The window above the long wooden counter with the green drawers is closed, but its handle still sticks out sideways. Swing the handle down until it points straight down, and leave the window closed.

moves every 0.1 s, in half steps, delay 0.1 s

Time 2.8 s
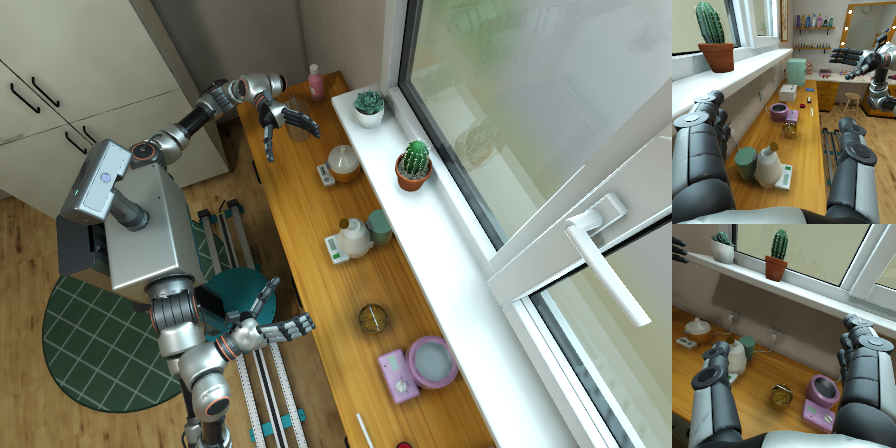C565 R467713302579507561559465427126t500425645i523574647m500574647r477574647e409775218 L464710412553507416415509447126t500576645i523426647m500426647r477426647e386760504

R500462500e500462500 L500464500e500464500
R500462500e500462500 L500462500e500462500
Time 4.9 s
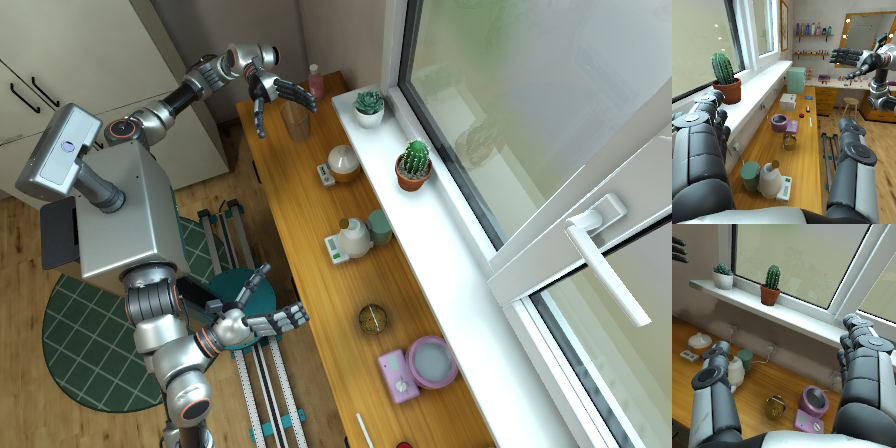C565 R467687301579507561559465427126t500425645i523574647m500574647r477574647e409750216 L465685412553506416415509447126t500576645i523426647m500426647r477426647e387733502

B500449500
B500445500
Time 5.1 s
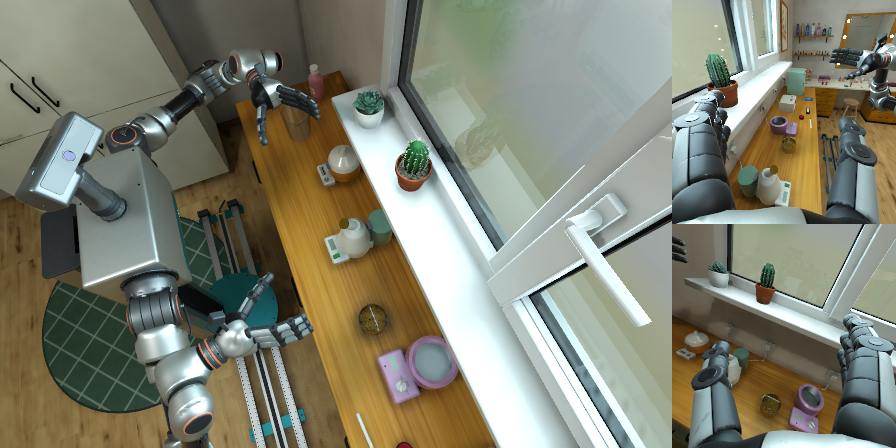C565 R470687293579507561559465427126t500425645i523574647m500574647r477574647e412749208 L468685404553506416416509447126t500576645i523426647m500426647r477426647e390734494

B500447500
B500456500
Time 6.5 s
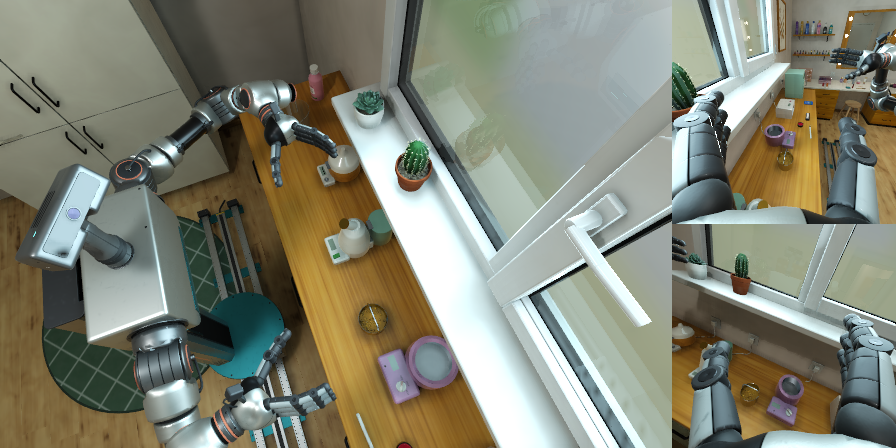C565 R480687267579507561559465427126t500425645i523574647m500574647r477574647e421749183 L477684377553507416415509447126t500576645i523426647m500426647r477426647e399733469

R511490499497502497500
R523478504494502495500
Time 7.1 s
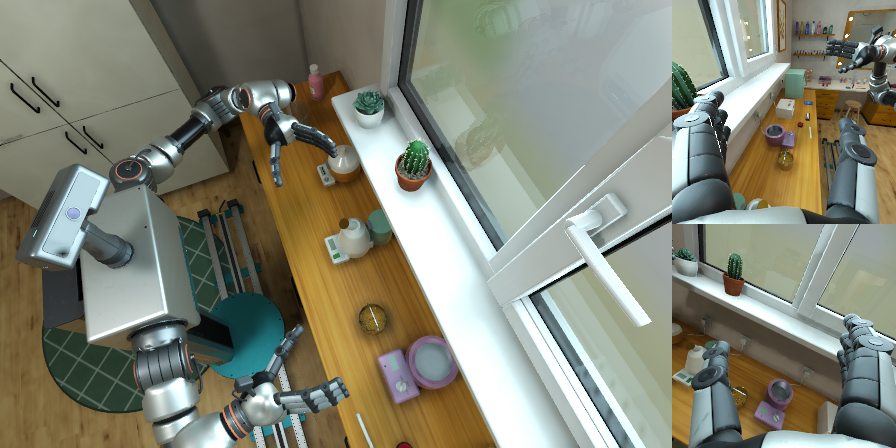C565 R488679268581508559556457429126t500425645i523574647m500574647r477574647e426737181 L477684377553507416416509447126t500576645i523426647m500426647r477426647e399733469

R578422514481508486500
R578422517479508485500
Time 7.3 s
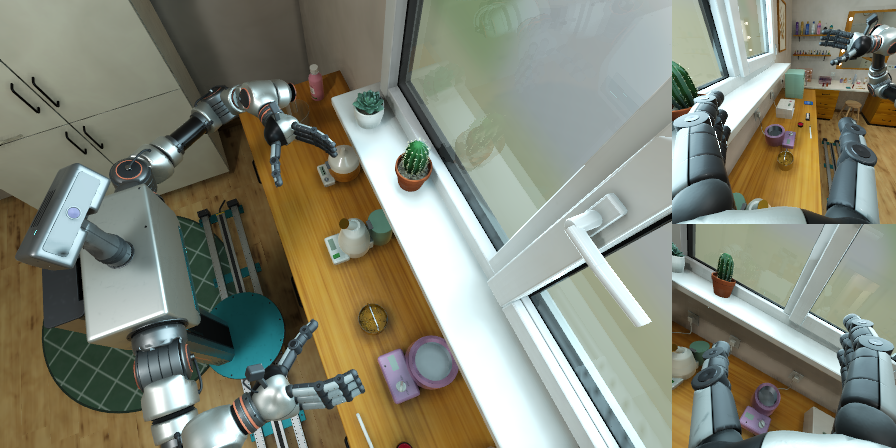C565 R496671270582508556552450431126t500425645i523574647m500574647r477574647e430724180 L477684377553507416416509447126t500576645i523426647m500426647r477426647e399733469

R578422517479510485500
R576422516481510486500
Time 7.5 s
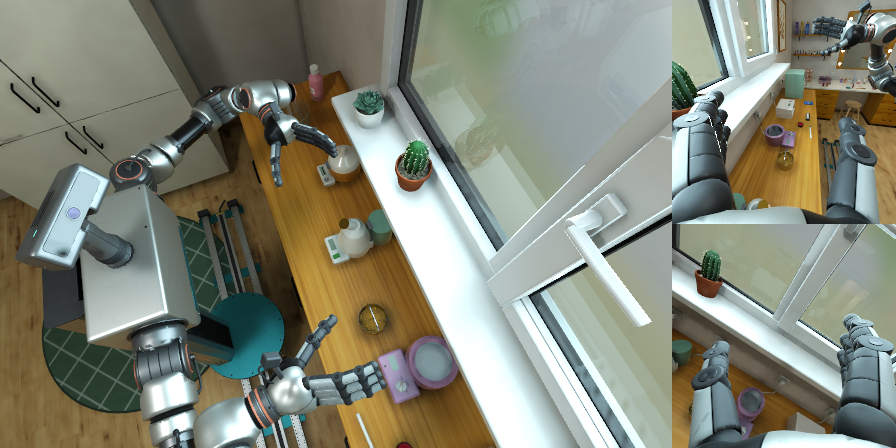C565 R504662272584508553547441434126t500425645i523574647m500574647r477574647e433712182 L478684377553507416416509447126t500576645i523426647m500426647r477426647e399733469

R576422516481508486500
R576422516479508485500e530418539
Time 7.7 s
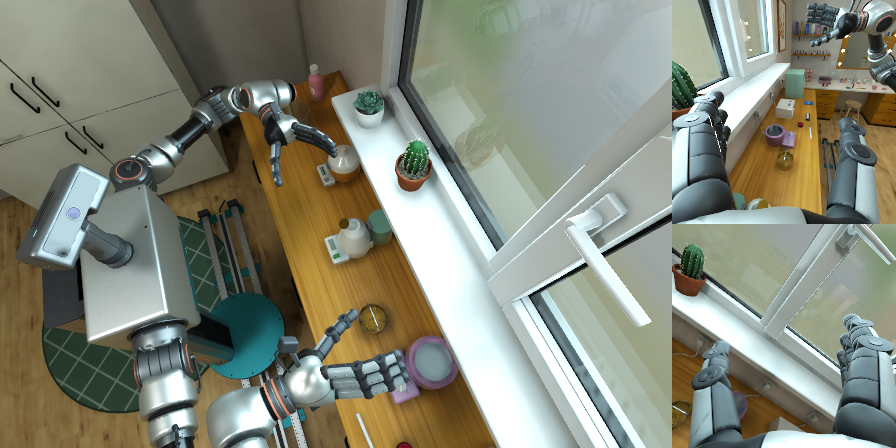C565 R513654273586508550542434438126t500425645i523574647m500574647r477574647e436700185 L477684377553507416416509447126t500576645i523426647m500426647r477426647e399733469

R578424514479508485500
R579422515480508483500
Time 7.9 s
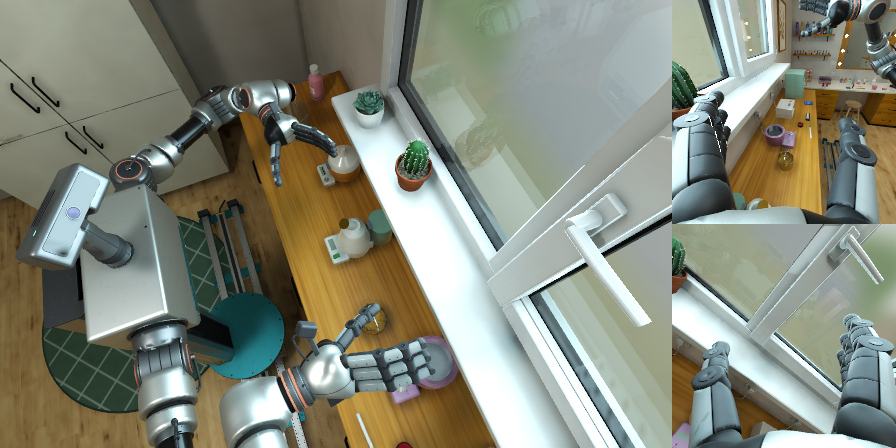C565 R521645275588508547537427443126t500425645i523574647m500574647r477574647e439691189 L477684377553507416416509447126t500576645i523426647m500426647r477426647e399733469

R578420517480508483500
R576422516479508485500
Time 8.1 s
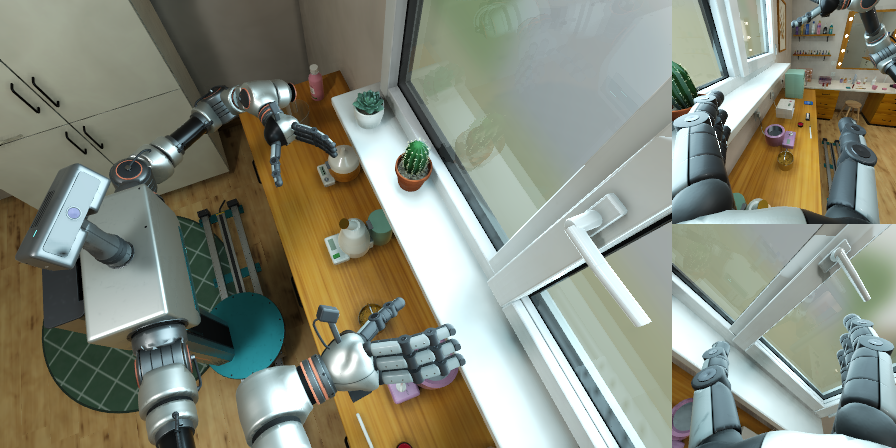C565 R530637277589506544531421448126t500425645i523574647m500574647r477574647e442682195 L478684377553507416416509447126t500576645i523426647m500426647r477426647e399733469

R576422516479508485500
R576424516482510484500
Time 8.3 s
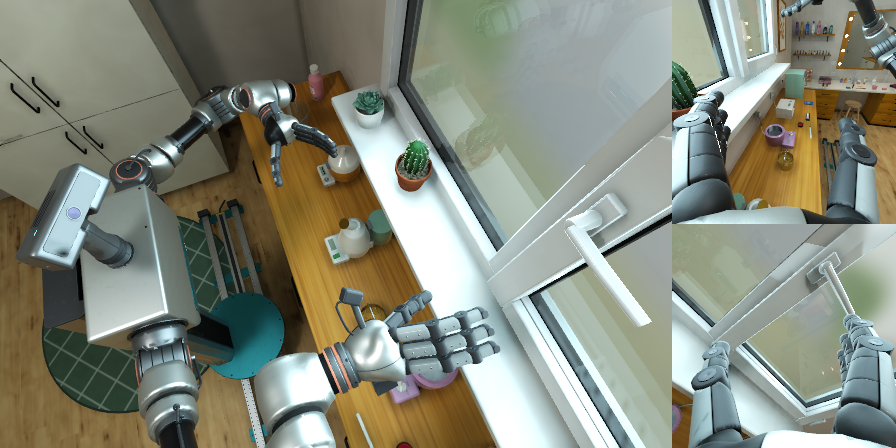C565 R539628279591505542526415454126t500425645i523574647m500574647r477574647e445674202 L478684377553507416416509447126t500576645i523426647m500426647r477426647e399733469

R568434513483508486500e533458566
R555446510486506488500e530472557
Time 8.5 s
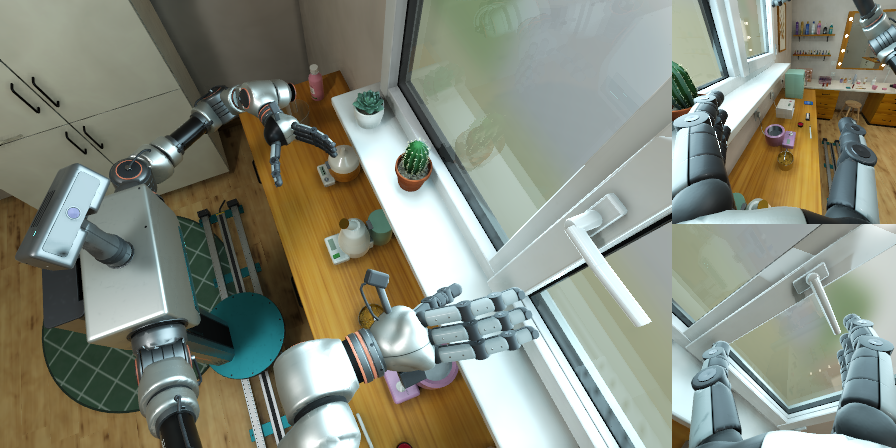C565 R547619281592503538520410460126t500425645i523574647m500574647r477574647e449667210 L477684377553507416416509447126t500576645i523426647m500426647r477426647e399733469

R541460504489506491500
R527470502494504492500
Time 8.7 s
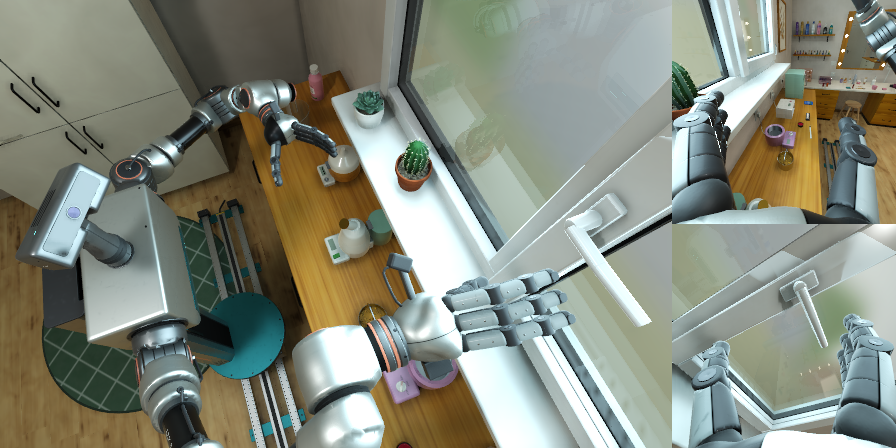C565 R554613282593502537516408465126t500425645i523574647m500574647r477574647e452664216 L478685377553507416416509447126t500576645i523426647m500426647r477426647e399733469

R513484500
R504496498
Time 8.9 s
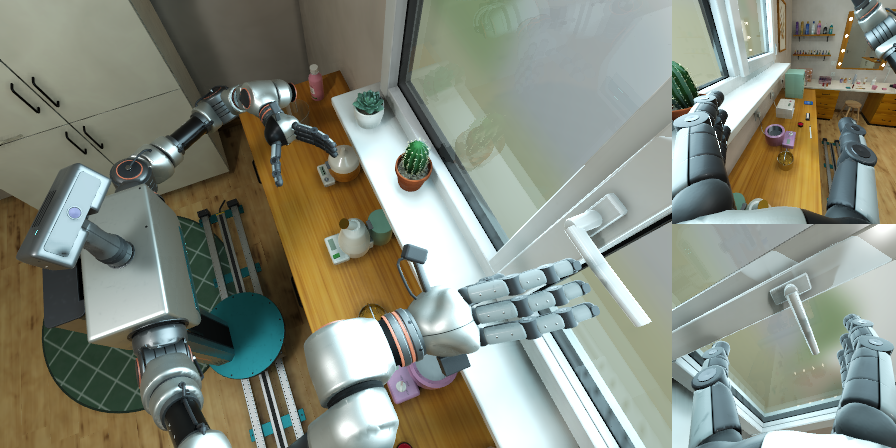C565 R557610283594501535513406468126t500425645i523574647m500574647r477574647e454662220 L478685377553507416415509447126t500576645i523426647m500426647r477426647e399734469

hold
hold
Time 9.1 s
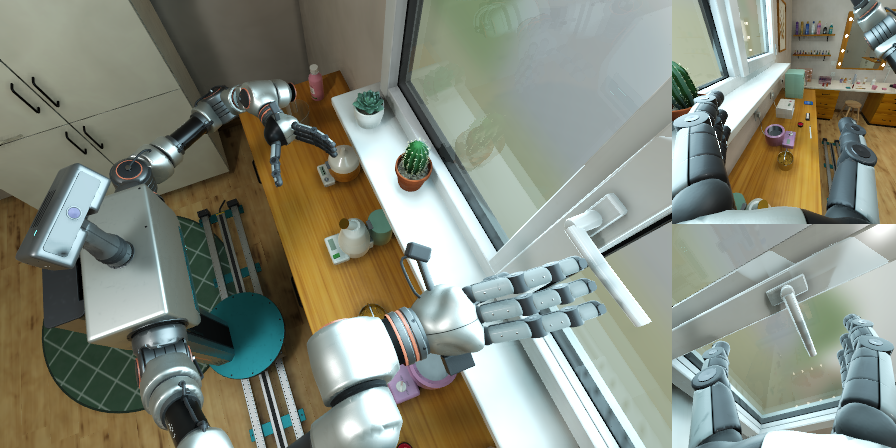C565 R557609283594500535512406468126t500425645i523574647m500574647r477574647e454662221 L477684377553507416415509447126t500576645i523426647m500426647r477426647e399733469

R517502499
R534504500
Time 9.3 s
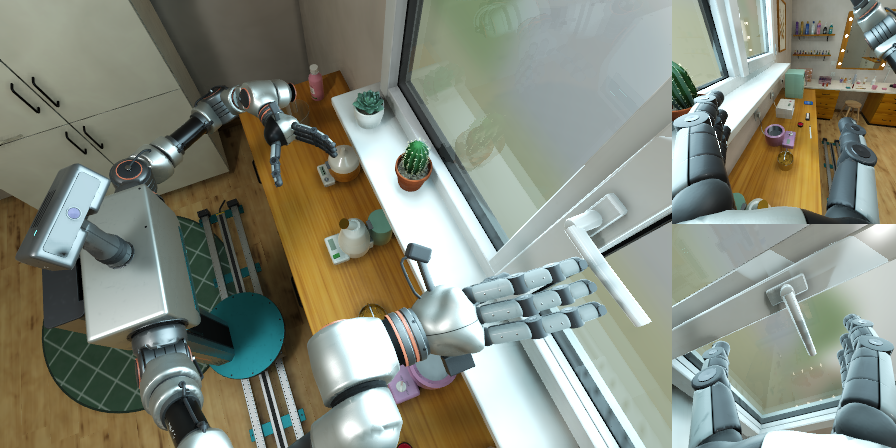C565 R557609282594500535512406468126t500425645i523574647m500574647r477574647e454662221 L477684377553507416415509447126t500576645i523426647m500426647r477426647e399733469

R550506503
R561508505498502499500
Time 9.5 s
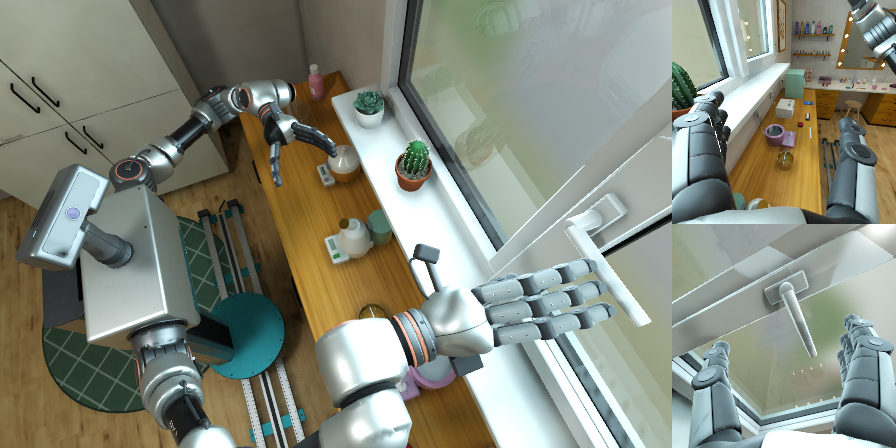C565 R561610282594500535512406468126t500425645i523574647m500574647r477574647e456662223 L477684377553507416415509447126t500576645i523426647m500426647r477426647e399733469

R562508511
R555506513
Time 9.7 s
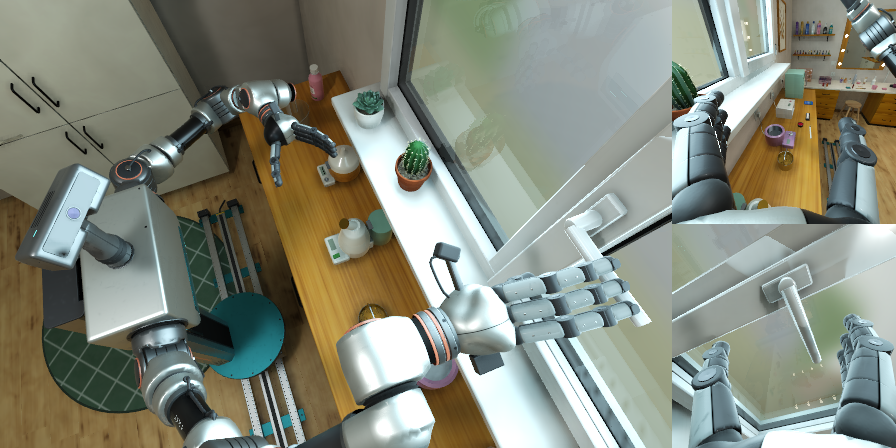C565 R568610283594500535512406468126t500425645i523574647m500574647r477574647e459662227 L477684377553507416416509447126t500576645i523426647m500426647r477426647e399733469

R539514513
R525526508
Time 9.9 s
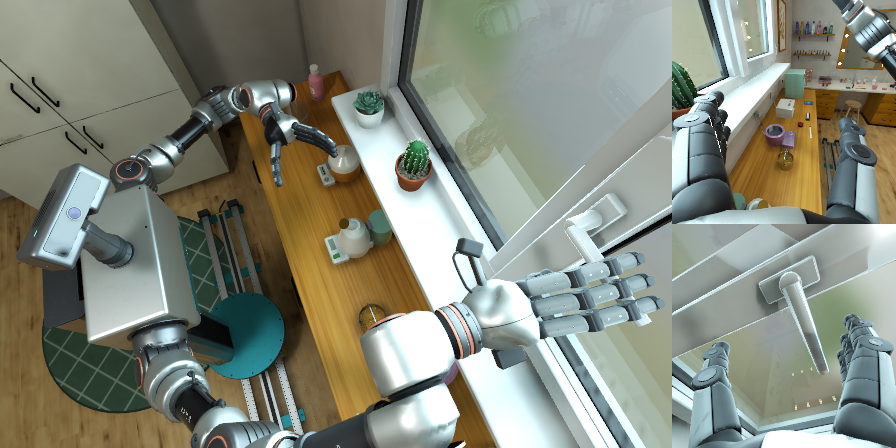C565 R574611285594500534512406469126t500425645i523574647m500574647r477574647e463663232 L478685377553507416415509447126t500576645i523426647m500426647r477426647e399733469

R517536504
R516540506502500501500
